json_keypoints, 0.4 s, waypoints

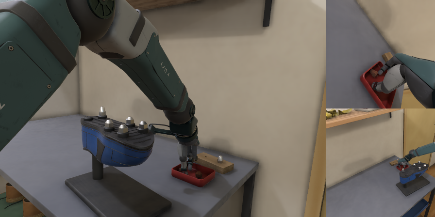R 624 341 22, 3 -4 -100, 83 56 0, 16, tips 15 25 125, 15 70 126, 7 43 71. Base. Camera 209 -186 328, 51 84 -17, 86 -51 4
{"arm": {"points": [620.4, 346.4, 142.0, 609.1, 331.0, 22.2, 639.2, 351.4, 22.2], "thumb": [15.1, 24.9, 124.5], "index": [15.3, 69.5, 125.8], "middle": [6.6, 43.3, 71.0]}, "base": [0.0, 0.0, 0.000]}

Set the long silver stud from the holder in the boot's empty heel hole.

{"arm": {"points": [641.8, 347.7, 170.0, 632.3, 330.6, 50.3, 661.7, 351.3, 50.4], "thumb": [15.0, 25.2, 124.5], "index": [14.9, 68.4, 125.4], "middle": [6.6, 43.3, 73.0]}}
